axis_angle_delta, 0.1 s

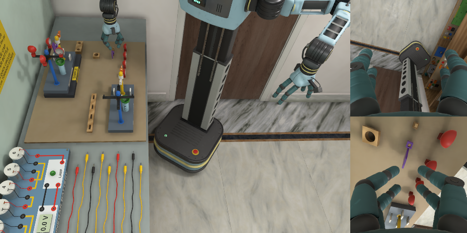R 235 -440 121, 4 6 -100, -82 57 0, 28, tips 18 -22 131, 19 22 131, -19 22 131, -19 -22 131. L 251 469 324, 0 0 -100, 77 -64 0, 112, tips 19 66 131, 19 -66 131, -19 -66 131, -19 66 131. Base. Camera 1180 408 1139, -56 -26 -79, -51 85 8

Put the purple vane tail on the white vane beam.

right position: -0.8 -1.5 -1.2; rotation: 0.00 0.01 -1.00 12.3; gripper: 2.8; thumb: 0.0 0.0 0.0; index: 0.0 0.0 0.0; middle: 0.0 0.1 0.0; ring: 0.0 -0.1 0.0
left rotation: -0.19 0.98 0.02 0.1
base: 0.0 0.0 0.0
